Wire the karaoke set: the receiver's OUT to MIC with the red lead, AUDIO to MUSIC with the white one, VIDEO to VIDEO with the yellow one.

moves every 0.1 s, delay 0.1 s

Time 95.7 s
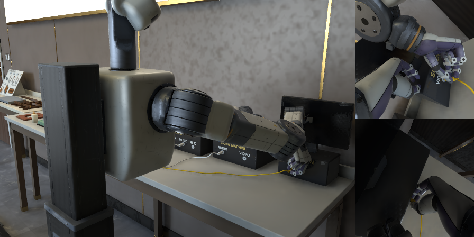C513 R616620547473587542552549430003t512539624i524557626m505559625r490543557l479541552e579567471 L615602564546586519412544517011t514466624i524440626m506440625r490460566l478461560e491557563

R506502511502501498500t504508498i499495499
Rt503502500i500498500m500497499r500499502l500500502
Rl500499502 Lt507514503
R500505506t503502500i500498499m500496499r500499502
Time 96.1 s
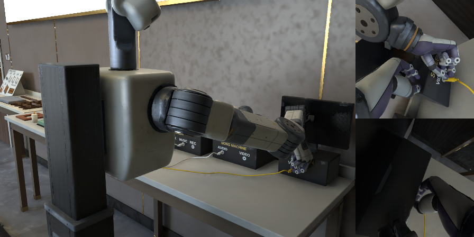C513 R619619549476587544552549430000t512545622i523553625m506559625r490542558l479541552e579566472 L615602564547586519412544517011t514466624i524440626m506440625r490460566l478461560e491557563

Rt503503499i500497499m500495498
Rt503501500i500499499m500496499
R500505505 Lt507514502
R499504503
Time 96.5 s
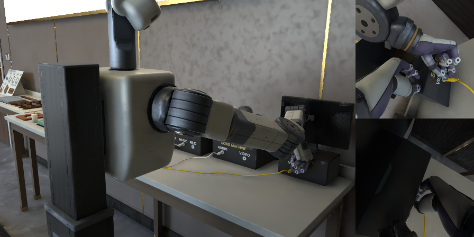C513 R619619549476587544552549430000t512545622i523553625m506559625r490542559l478540554e579566472 L615602564547586519412544517011t514466625i524440626m506440625r490460566l478461560e491557563

R499503501r500500501l500500501
R499502500 Lt507515502
R499502499 Lt507515502
hold
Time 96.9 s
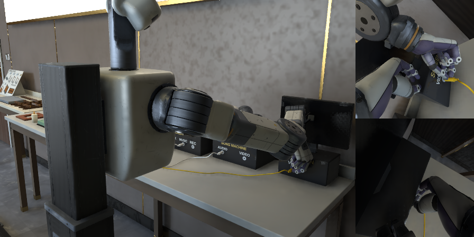C513 R618618548476587544553549431000t514545623i523554624m506558625r490542560l478540554e579567471 L615602564546587519412544517011t515466624i524440626m506440625r490460566l478461560e491557563

R500503501
Rt502503498i499498499
Rt502504498i499497499m500496498
Rr500500499l501500499
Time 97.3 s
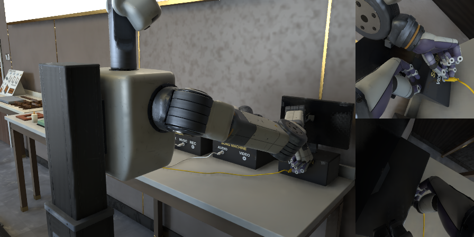C513 R618618548476587544552550431000t514545622i523553624m506558625r490542560l478540554e579567470 L615602564546587519412544517012t515466624i524440626m506440625r490460566l478461560e491557563

R501502501t501499500i500501500m500499499r500499501l501500501 Lt507514502
Rt501489502i501509501m500505500r500498503l500500502
R500502500500498500500t500482502i501513501m500509500r500498504
R499503499500496500500t500482502i501512501m500510501r500498503
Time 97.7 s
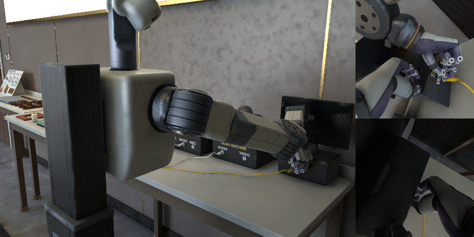C513 R618618548476586544552550431003t515540623i523558625m506560625r490540562l479540556e579567470 L615602564546587519412544517012t515466624i524440626m506440625r490460566l478461560e491557563

R498504498500493501500r500500502l500500502
R497505497499491501500t500496500i500503500m500502500r500500502
R496506497499491501500r500501502l501499503
R496506497500492501500
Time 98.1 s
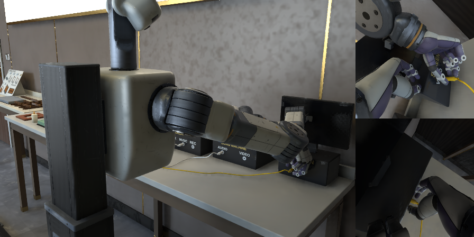C513 R616620547471587541559550437026t515526624i524567625m506567625r490540565l478540558e580568468 L615602564546587519412544517012t516466624i524440626m506440625r490460566l478461560e491557563

R498504498500495501500
R500502500500497500500 Lt506513503
hold
hold
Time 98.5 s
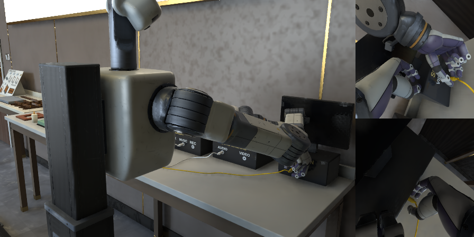C513 R615621546468586539563550441026t515526624i524567625m506567625r491540566l479539559e580569467 L615602564546587519412544517011t515466624i524440626m506440625r490460566l478461560e491557563

hold
Rt500504500i500495500m500495500
hold
Rt500504500m500495500 Lt506513503
Rt500504500i500495500m500495500
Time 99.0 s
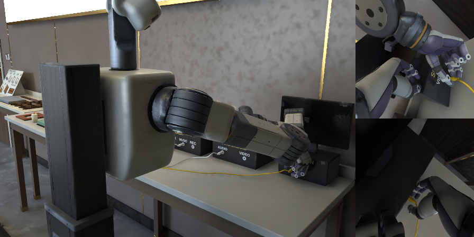C513 R615621546468586539563550441019t515529624i524563625m506563625r491540566l479539559e580569467 L615602564546587519412544517011t515466624i524440626m506440625r490460566l478461560e491557563

Ri500495500m500495500
Rt500503500i500495500m500495500
Rt500503500i500495500m500495500
Rt500504500i499500500m500495500
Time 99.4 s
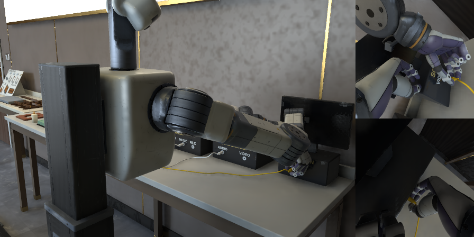C513 R615621546468586539563550441010t515533624i524559626m506557625r491540566l479539559e580569467 L615602564546587519412544517011t515466624i524440626m506440625r490460566l478461560e491557563

Rm500495500
Rt500501500i499497499m500499500 Lt505513503
Rt501508497i499492498m500496497r499500499l500500499
Rt502516494i499489497m499492495r500500497l500500497 Lt505513502
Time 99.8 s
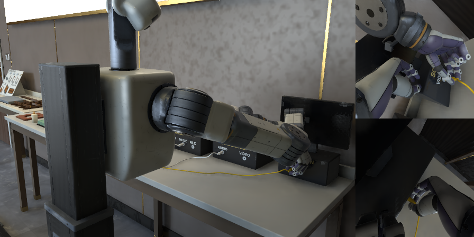C513 R615620546468586539563550441008t515534625i523558626m506555626r491540566l479539559e580569467 L615602564546587519412544517011t515466625i524440626m506440625r490460566l478461560e491557563

Rt502521492i498488496m499490494
Ri498488495r500500497
Rr500500497l501501498 Lt504513502
Rl501501498
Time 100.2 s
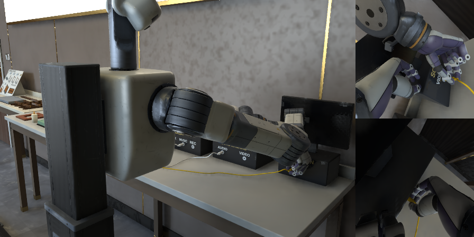C513 R615621546468586539563550441005t515535624i524557626m506554625r490540563l479539557e580569467 L615602564546587519412544517011t515466624i524440626m506440625r490460566l478461560e491557563

Rr500500497l501501498
Ri497488496r500500497l500500498
hold
Rr500501497l500500498
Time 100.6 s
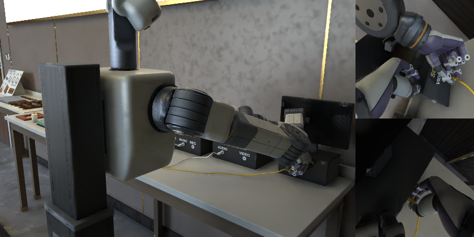C513 R615621546468586539563550441005t515535624i524557626m506554625r491540559l479540554e580569467 L615602564546587519412544517011t515466624i524440626m506440625r490460566l478461560e491557563

hold
Lt504513503
R500501501t502521492r499501499l500501499
hold
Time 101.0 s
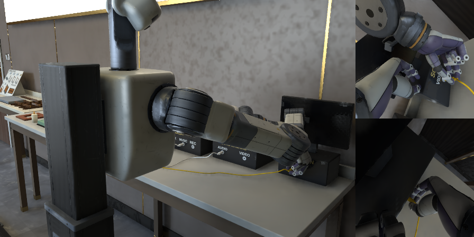C513 R615620546468586539563550441005t515535624i523557626m506554625r491541557l479540552e580569467 L615602564546587519412544517011t515466624i524440626m506440625r490460566l478461560e491557563

hold
Rr500502499l500501499 Lt504513502
hold
hold
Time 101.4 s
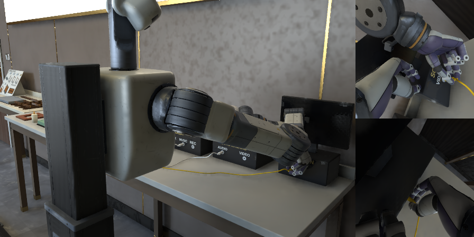C513 R615620546468586539563550441005t515535624i523557626m506554625r490542556l478541551e580569466 L615602564546587519412544517011t515466624i524440626m506440625r490460566l478461560e491557563

hold
R501501503
R502501504 Lt503512503
R503500505500501500500
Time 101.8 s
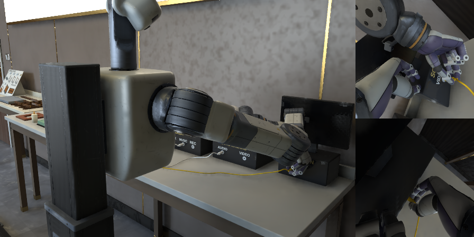C513 R615620546468586539563550441005t515535624i523557626m506554625r490543556l478542551e580569467 L615602564546587519412544517011t514466624i524440626m506440625r490460566l478461560e491557563

R505500507
R506500508
R507500509
R508500510 Lt504513502
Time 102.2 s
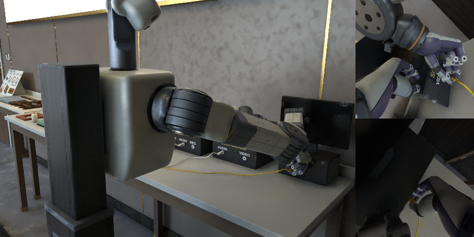C513 R616620547468587538562550439005t513536624i523557626m506554625r490543556l478542551e579568469 L615602564546587519412544517011t513466625i524440626m506440625r490460566l478461560e491557563

R509500511
hold
hold
Lt505513502
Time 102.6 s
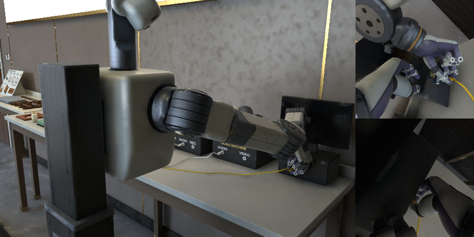C513 R617620548468587538562550439005t512536623i523557626m505555625r490543556l478542551e579567471 L615602564546587519412544517011t513466624i524440626m506440625r490460566l478461560e491557563

hold
hold
hold
hold
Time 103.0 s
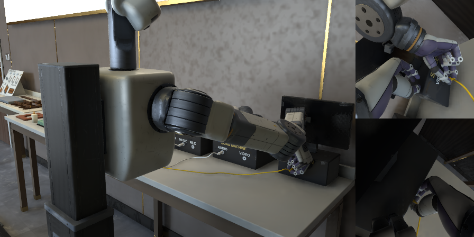C513 R617620548468587538562550439005t512536623i523557626m505555625r490543556l478542551e579567471 L615602564547586519412544517011t514466624i524440626m506440625r490460566l478461560e491557563

R503500505e502497497
R501500503
R500501501
R499501499
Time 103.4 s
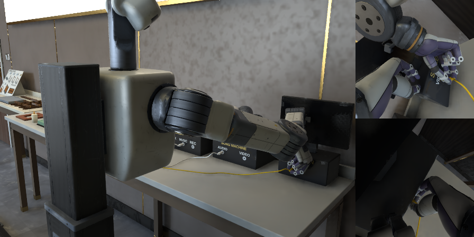C513 R617620547468587539562550440005t513536624i523557626m506555625r490543556l478542551e580567469 L615602564546587519412544517011t514466624i524440626m506440625r490460566l478461560e491557563

R499501499 Lt505513502
hold
hold
hold
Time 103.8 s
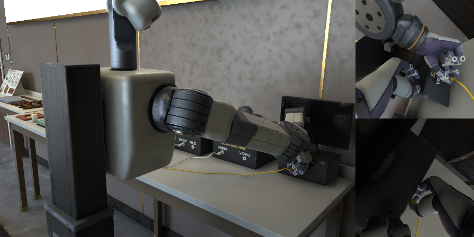C513 R616620547469586539563550440005t515536624i524558626m506555625r490543556l478542551e580568468 L615602564546587519412544517011t515466623i524440626m506440625r490460566l478461560e491557563

R500502500500500500500 Lt504512503
hold
Lt505512503
hold
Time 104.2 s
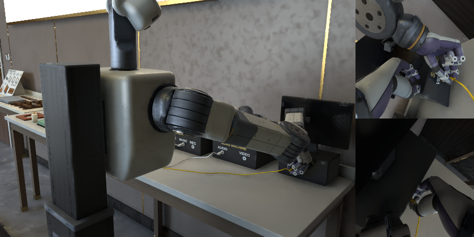C513 R616620547469586540563550440005t515536624i524558626m506555625r490543556l478542551e580568468 L615602564546587519412544517011t514466624i524440626m506440625r490460566l478461560e491557563

hold
hold
hold
Lt505512503
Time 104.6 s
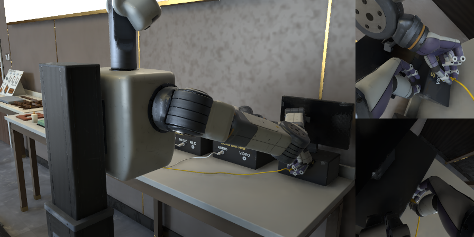C513 R616620547469586540563550440005t515536624i524557626m506555625r490543556l478542551e580568468 L615602564546587519412544517011t515466624i524440626m506440625r490460566l478461560e491557563

hold
hold
hold
hold
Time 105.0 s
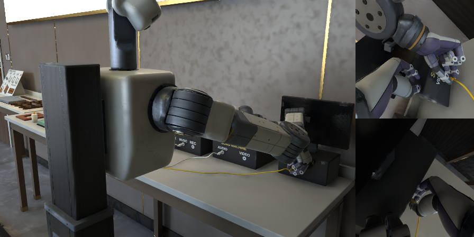C513 R616620547469586540563550440005t515536624i524557626m506555625r490543556l478542551e580568468 L615602564546587519412544517011t515466624i524440626m506440625r490460566l478461560e491557563

hold
hold
R501501500t502519493m500490496 L500506501t504512502
R501499500t502512496i499493497m500496498r500499502l501499502 L500501501
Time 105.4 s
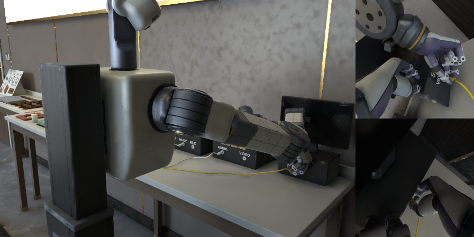C513 R616620547469586540563550440005t515536624i524557626m506555625r490543556l478542551e580568468 L615602564546587519412543517011t515466624i524440626m506440625r490460566l478461560e491557563

R502493496t501500500i500502499m500505500r500499504l500499504 L500494501
R502486492500499499500t500494500i500507499m500509500r500498509l501497508 L497487501
R496479487501492497500t500493500i500507499m500510500 L495478501t502506501
R488477484501484495500t500493501i500506500m500506501r500499505 L494473501t498495500
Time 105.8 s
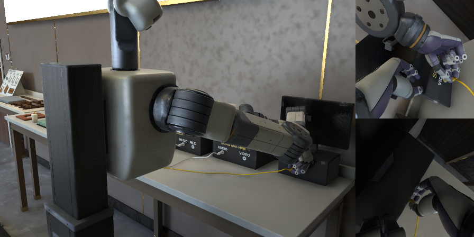C513 R617617545469587539564549441012t515534624i524561625m506560625r490541562l479540556e583567464 L615599564545587518411543517022t518477626i524440626m506440625r490460566l478461560e490554566

R480477484501478493500i500502500r500500502l500500502 L494471502t497491499
R474480487501475492500t500500501 L493473502t497491498
R463485492501474492500r500500501e507500474 L493471502e493481511
R453491497501475492500t500501500e504501482 L493472502
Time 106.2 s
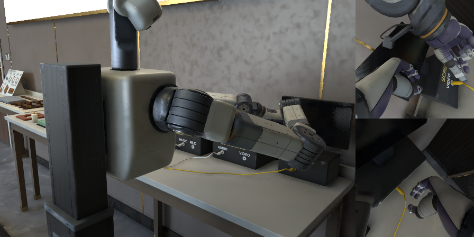C513 R608608539467590530584542465021t515529625i524565625m506565626r490541565l479539560e587568451 L612587565546587519411543517013t516468625i524440626m506440625r490460566l478461560e487548570

R447497502501476493500e501503490 L494472502499500501500
R445500504500477493500 L493472502
R443502505500477493500 L494472501
R444502506501477493500 L493472500
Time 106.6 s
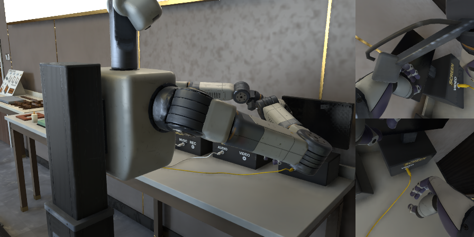C513 R586606539469593520595532496020t515530625i524565625m506565626r490541566l479539560e586569449 L609575566545587518411542517012t515467624i524440626m506440625r490460566l478461560e484541573

R443502506501477493500 L493472498
R444501506501478493500 L493472496
R445502505501478493500e495503515 L494473496499500501500
R444502505501477493500e494502518 L494473494
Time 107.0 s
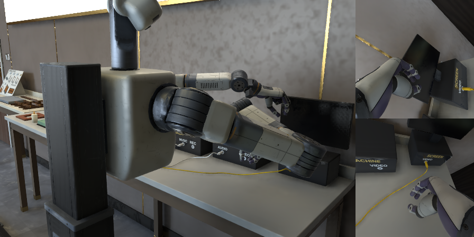C513 R563607541474596512594522527020t515530625i524565625m506565626r490541566l479539560e584572454 L606563565545588518411542516012t515467624i524440626m506440625r490460566l478461560e482536575

R445501505501478493500e492502521 L494473493
R443501505500478493500e489503525 L494472491499500501500
R443502505500478493500e488502527 L493473491
R443502505501477493500e486502529 L493474490499501501500
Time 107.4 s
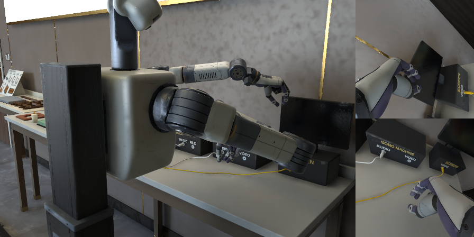C513 R540608543482598506582512555020t515530625i524565625m506565626r490541566l479539560e580573464 L604552562544588517410541516012t515467624i524440626m506440625r490460566l478461560e481529575

R444502505501477493500e484501530 L494475490
R445502505501478493500e482500531 L495476491499500501500
R448502504501480494500 L496481493
R456502503501483495500 L496486495
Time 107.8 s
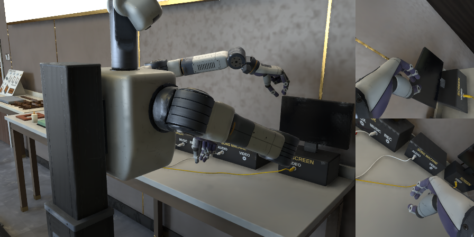C513 R518609545491600503562503579020t515530625i524565625m506565626r490541566l479539560e573573476 L602542558543589515410541516012t515467624i524440626m506440625r490460566l478461560e481524575

R474501502500489497500 L498493497
R491500501
hold
hold
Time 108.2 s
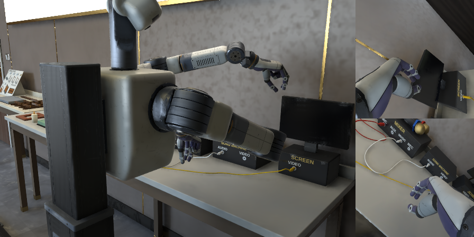C513 R509609545495600502551501586020t515530625i524565625m506565626r490541566l479539560e570573480 L601540557543589515410540516012t515467624i524440626m506440625r490460566l478461560e480523575

hold
hold
hold
R499499500
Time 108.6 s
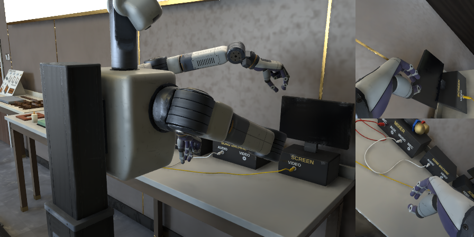C513 R509609545494600502551501586020t515530625i524565625m506565626r490541566l479539560e570573480 L601540557543589515410540516012t515467624i524440626m506440625r490460566l478461560e480523575

hold
R499499499
hold
hold
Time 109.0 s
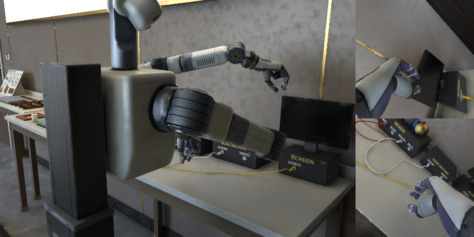C513 R508609545494600502551501586020t515530625i524565625m506565626r490541566l479539560e570573480 L601540557543589515410540516012t515467624i524440626m506440625r490460566l478461560e480523575

hold
B500503500
B500511500
B500523500
B500535500
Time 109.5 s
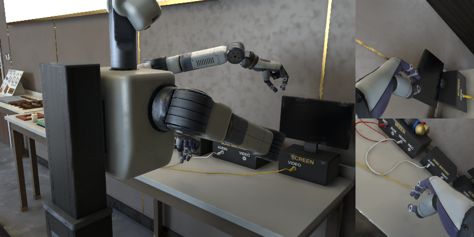C513 R506609547494600502551501586020t515530625i524565625m506565626r490541566l479539560e567573483 L598540559542589516410540516012t515467624i524440626m506440625r490460566l478461560e477523578

B500547500
B500556501
B500562501
B500565501
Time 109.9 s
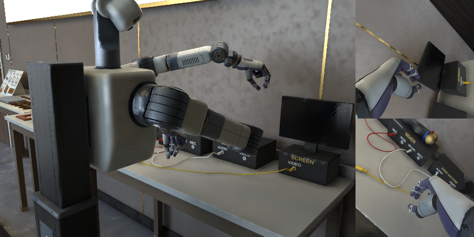C513 R489609563494600502551501586020t515530625i524565625m506565626r490541566l479539560e551573499 L581540576543589516410540516012t515467624i524440626m506440625r490460566l478461560e461523593

B500567500
B501565500
B501559500
B500553500
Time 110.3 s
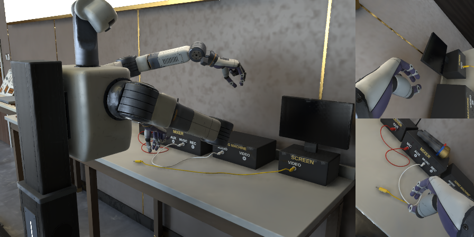C513 R469609583494600502551501586020t515530625i524565625m506565626r490541566l479539560e531573518 L562540595543589515410541515012t515467624i524440626m506440625r490460566l478461560e442523612

B500543500
B500532501
B500519501
hold
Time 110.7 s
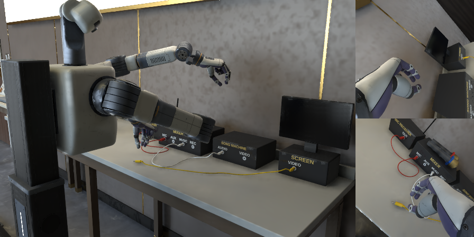C513 R458609593495600502551501586020t515530625i524565625m506565626r490541566l479539560e520573528 L550539605543589515410541515012t515467624i524440626m506440625r490460566l478461560e431523622

hold
hold
hold
hold
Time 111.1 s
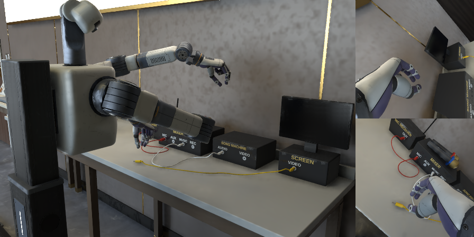C513 R459609592494600502551501586020t515530625i524565625m506565626r490541566l479539560e521573528 L552540604543589516410540516012t515467624i524440626m506440625r490460566l478461560e431523622

hold
hold
hold
hold
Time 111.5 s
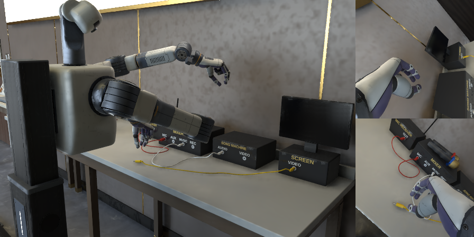C513 R459609592494600502551501586020t515530625i524565625m506565626r490541566l479539560e521573528 L551540605543589515410540515012t515467624i524440626m506440625r490460566l478461560e431523622

hold
R499512500500498500500
R498524499500495500500
R498533498500493500500
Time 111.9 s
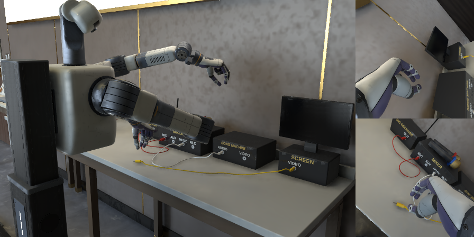C513 R459612592494600502549501587020t515530625i524565625m506565626r490541566l479539560e521574527 L551540605543589515410540515012t515467624i524440626m506440625r490460566l478461560e431523622

R498534498500493500500
R499530498e500510491
R499523499e499507495
R499517500
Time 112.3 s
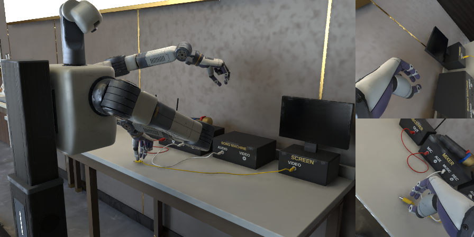C513 R458625592494600501543501590020t515530625i524565625m506565626r490541566l479539560e521579523 L551540605543589516410540515012t515467624i524440626m506440625r490460566l478461560e431523622

R500512500
R501507500
hold
R500503499
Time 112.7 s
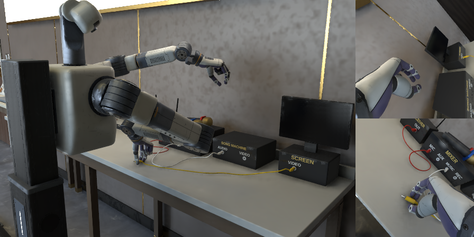C513 R458628592494600502542501591019t515530625i524565625m506564625r490541566l479539560e520580522 L551540604543589516410540515012t515467624i524440626m506440625r490460566l478461560e431523622

hold
Rm500501501
Rt500505500i500496501m500496501
hold
Rt500506500i500495500
Rt500505500i500493500m500495500
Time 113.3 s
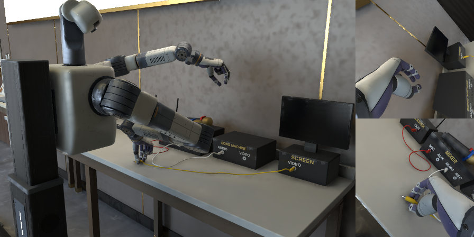C513 R458628592495600502543500590012t515534625i524561626m507562625r490541566l479539560e520580522 L551540605543589516410540515012t515467624i524440626m506440625r490460566l478461560e431523622

Rt500505500i500493500m500494500
Rt500501500i500499500
Rt500504498i499496498m500499499
Rt501511496i499494497m499497498r500500499l500500499
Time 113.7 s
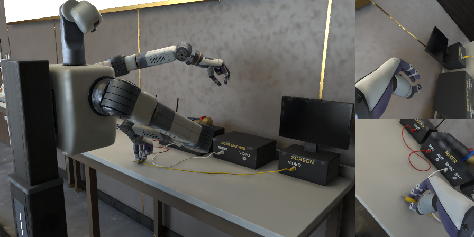C513 R458628592495600502543500590008t515535625i524558626m507559625r490541566l479539560e520580522 L551540604543589516410540515012t515467624i524440626m506440625r490460566l478461560e431523622

Rt502517494i498491497m499495497r500500497l501500497
Rt502518494i498491497m499493497
Rr500500497
Ri498490497r500500497l501500497
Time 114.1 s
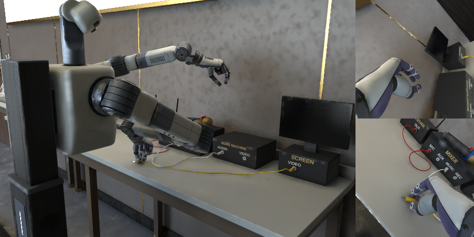C513 R458628592494600502543501591006t514537624i524557626m506558625r490541563l479539557e520581522 L551540604543589516410540515012t515467624i524440626m506440625r490460566l478461560e431523622

hold
Rr500500497
Rr500500497l500500498
L501501500
